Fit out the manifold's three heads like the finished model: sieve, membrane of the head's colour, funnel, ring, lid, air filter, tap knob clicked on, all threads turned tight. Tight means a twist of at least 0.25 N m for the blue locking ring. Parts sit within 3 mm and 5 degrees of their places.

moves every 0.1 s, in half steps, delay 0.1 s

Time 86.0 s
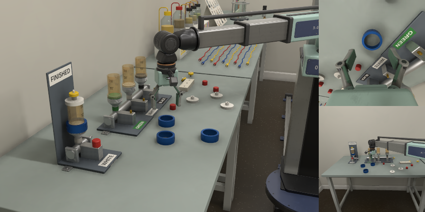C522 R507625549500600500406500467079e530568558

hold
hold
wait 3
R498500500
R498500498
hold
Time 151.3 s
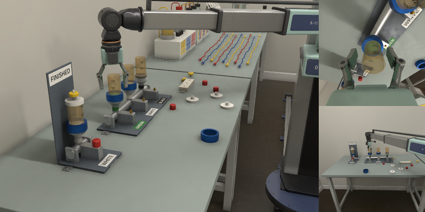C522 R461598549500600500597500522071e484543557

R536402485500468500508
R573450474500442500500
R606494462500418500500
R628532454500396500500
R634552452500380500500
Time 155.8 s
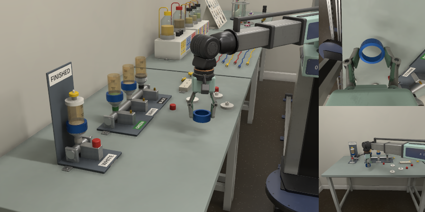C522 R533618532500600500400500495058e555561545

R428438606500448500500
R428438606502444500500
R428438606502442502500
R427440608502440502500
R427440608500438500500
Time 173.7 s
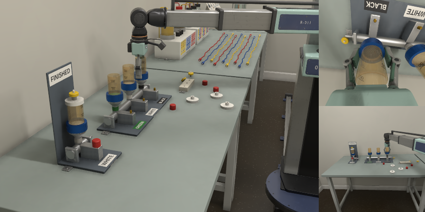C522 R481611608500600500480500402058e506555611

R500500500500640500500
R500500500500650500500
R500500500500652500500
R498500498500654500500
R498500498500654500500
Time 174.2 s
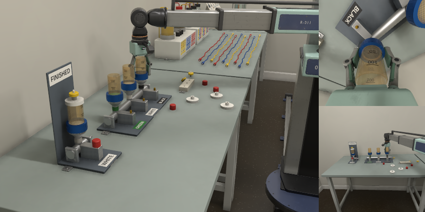C522 R481611609500600500405500470058e506555611

R496500497500654500500
R496500497500654500500
R495500497500654500500
R495500497500654500500
R493500496500654502500
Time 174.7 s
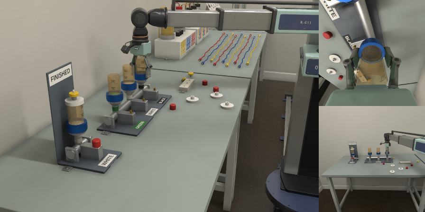C522 R482611609501600500431500573058e506555611

R492500498500654502500
R492500498500654502500
R492500500500654502500
R492500500502654502500
R494500501502654502500
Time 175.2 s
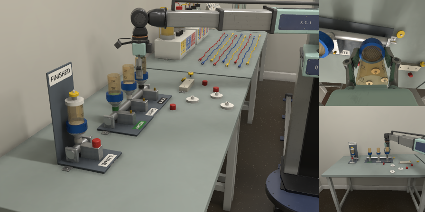C522 R482611608501600500536500593058e506555611

R494500501502654502500
R494500501502654502500
R496500501502654502500
R496500501500654500500
R496500501500654500500
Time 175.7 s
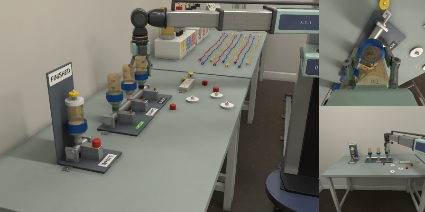C522 R482611608500600500600500508058e506555610

R495500503500654502500
R496500501502654500500
R496500501502654500500
R496500501502646500511
R496498501500606502500
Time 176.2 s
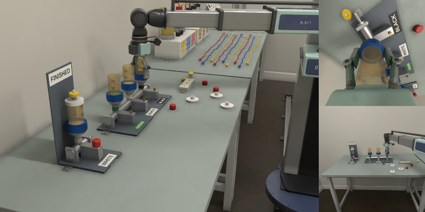C522 R481611608501600500551500414058e506555610

R498498502500558502500
hold
R500500500
hold
hold
hold
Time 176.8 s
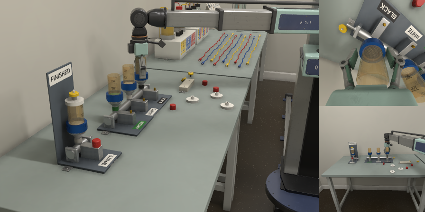C522 R481611608500600500528500404069e506555611

hold
R500500500500456500500
R500500500500410500500
R500500500500376500500
R500500500500364500500
R500500500500362500500
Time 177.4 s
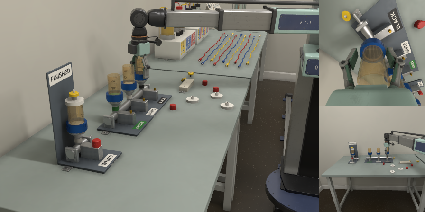C522 R481611608500600500577500436069e506555611

R500500500500362500500
R500500500500362500500
R500500500500362500500
R500500500500362500500
R500500500500362500500
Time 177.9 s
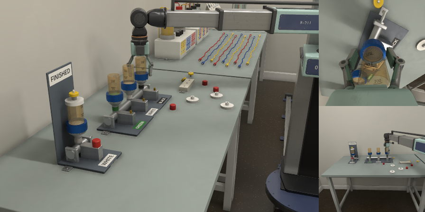C522 R481611608500600500595500531069e506555611

R500500500500360500500
R500500500500360500500
R500500500500362500500
R500500500500362500500
R500500500500362500500
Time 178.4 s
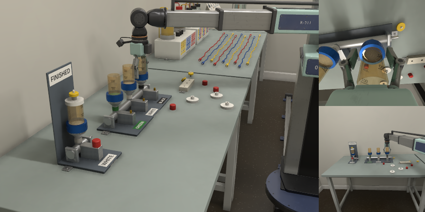C522 R481611608500600500523500597069e506555611

R500500500500362500500
R500500500500362500500
R500500500500368500484
R500500500500404500500
hold
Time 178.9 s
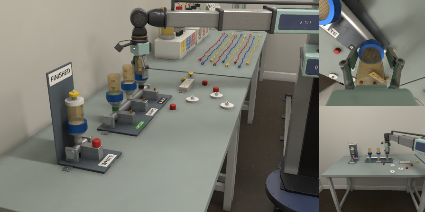C522 R481611608500600499435501576060e506555611

R500500502502482500500
hold
hold
hold
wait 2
R499502504502544500500
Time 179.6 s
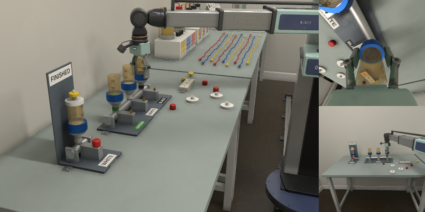C522 R481611608501600499428501570058e506555610

R499502504502586500500
R499502504502620500500
R499502504502632500500
R500502502502634500500
R500502502502636500500
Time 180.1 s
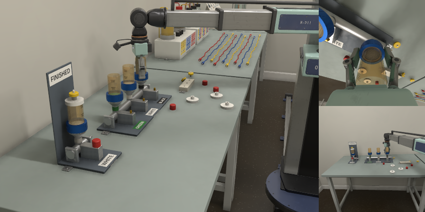C522 R481611608500600499496501600058e506555611

R500502502502634500500
R500502500502628500500
R500502500502606500500
R498502500502582500500
R498500500500562500500
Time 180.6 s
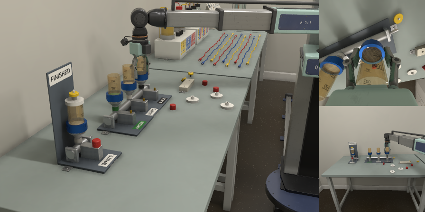C522 R481611609500600500573500569058e506555611

R498500500500554500500
R498500498500552500500
R498500498500550500500
R498500498500550500500
R496500497500548500500
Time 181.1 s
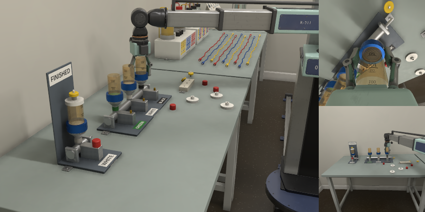C522 R481611609500600500593500536058e506555611

R496500497500540500500
R500500500500490500500
hold
hold
hold
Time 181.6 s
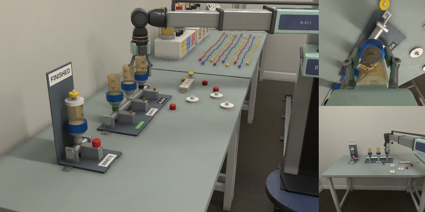C522 R482611608500600500595500533058e506555611

hold
R500500502500512500500
R500500502500526500500
R500500502500528500500
hold
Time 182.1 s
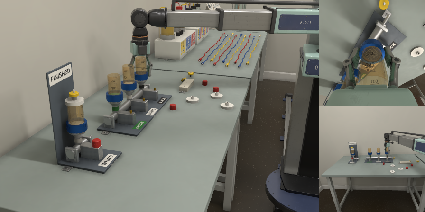C522 R482611609500600500597500525058e506555611

hold
hold
hold
R498500498500502500512
hold
R496500497
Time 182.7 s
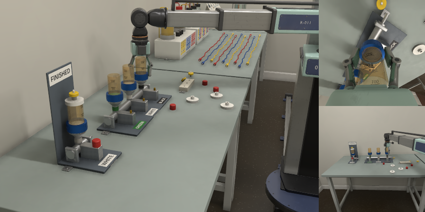C522 R481611609500600500598500522071e506555611

R498500500500500500500
hold
hold
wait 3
R500476500
R500448500
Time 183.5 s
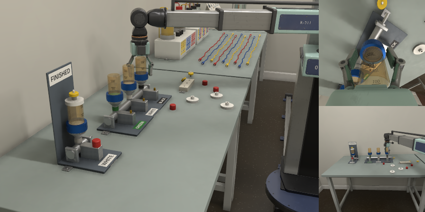C522 R481611608500600500598500522070e506555611

R500410500
R502384498
R512382500500498500500
R530396502500496500500
R564434507500490500500
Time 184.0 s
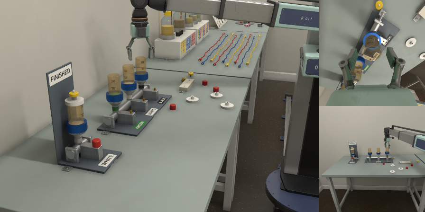C522 R483589609500600500597500523070e508536611

R598472512500486500500
R627510516500482500500
R642534516500480500500
R646548515500476500500
R648554516500474500500
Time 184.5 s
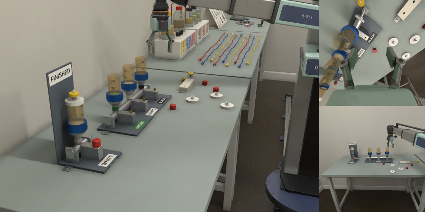C522 R508590611499600500594501535070e533537614

R648556516500472500500
R646556515500472498500
R646556515500472498500
R644560515500472498500
R640570516500474500500
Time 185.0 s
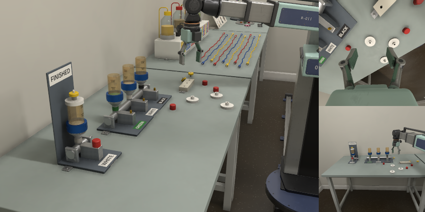C522 R539602615500600500584500554070e564548617

R630580514500476500500
R606598511500480500500
R580606508500482500500
R550598506500486500500
R526576503
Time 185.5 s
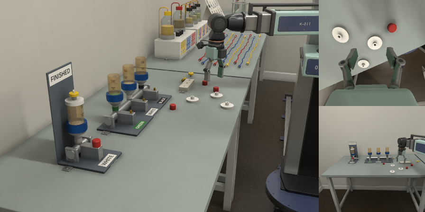C522 R560622617499600500575501566070e586564619

R510546502
hold
hold
hold
hold
R501520494
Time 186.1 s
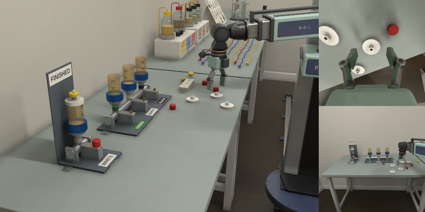C522 R562628617499600500574501567070e587569619

R502540490500502498500
R502550490
R501544494
R500526498
hold
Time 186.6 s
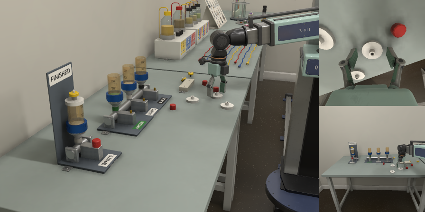C522 R562636616500600500575500566070e587576618

R500504500
hold
R500500500500500500477
R500500500
hold
hold
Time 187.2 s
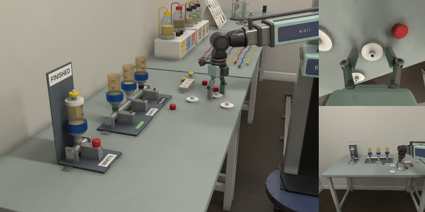C522 R562636616500600500575500566051e587576618

hold
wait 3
R498474500
R493448494
R471420482
R448410465
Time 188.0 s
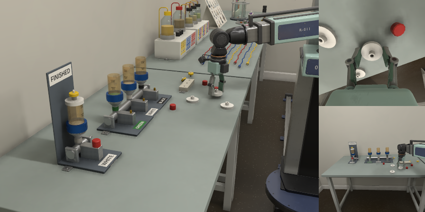C522 R561629615500600500575500566051e585570617

R422414450
R406426438
R396438430
R390448429
R388452426
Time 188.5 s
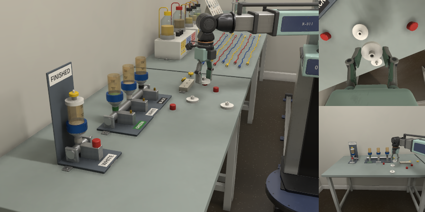C522 R542614602500600500575500566051e566558607

R388454426
R388454426
R388454426
R388456426
R390454427
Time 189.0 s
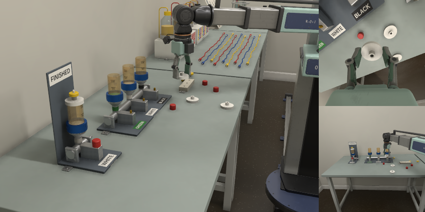C522 R518604587500600500575500566051e542549593

R390454427
R390454427
R388456426
R390454429
R390454427
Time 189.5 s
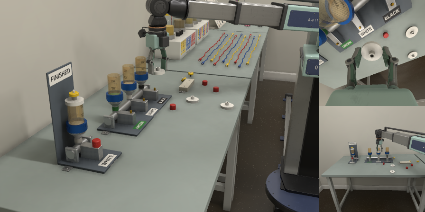C522 R495594571501600500575500566051e518540578

R390454427
R388454426
R390456427
R394466429
R401480435
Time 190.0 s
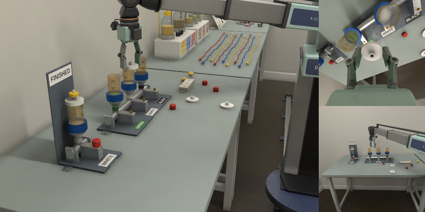C522 R471585556501600500575500566051e495532563

R426506452
R453526470
R480528486
R493518494
hold
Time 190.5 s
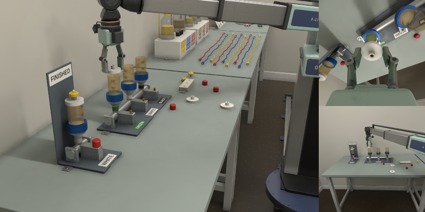C522 R461588549500600500575500566051e484534557

R500502500
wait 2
R500506500
R500512500
R500516500
R500516500
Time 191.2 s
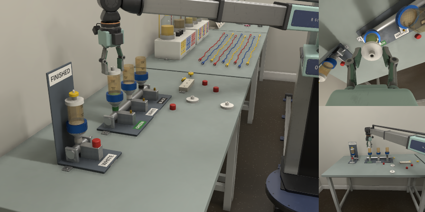C522 R461589549500600500575500566051e484536557

R500516500
R500516500
R500512500
hold
hold
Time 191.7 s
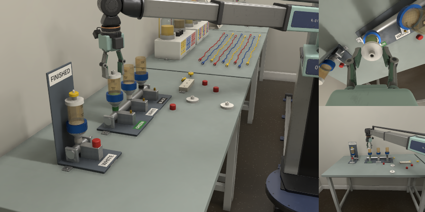C522 R461592549500600500575500566051e485538557

R500504500500500500513
R500502500
hold
hold
R500498500
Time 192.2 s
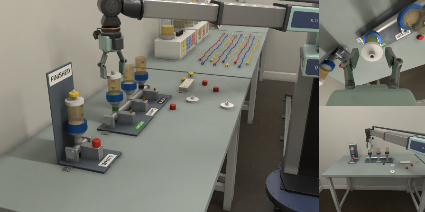C522 R461592549500600500575500566065e485538557

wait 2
R500472500
R504446501500500500508
R527432509500498500500
R555440519500494500500
R593472533500490500500
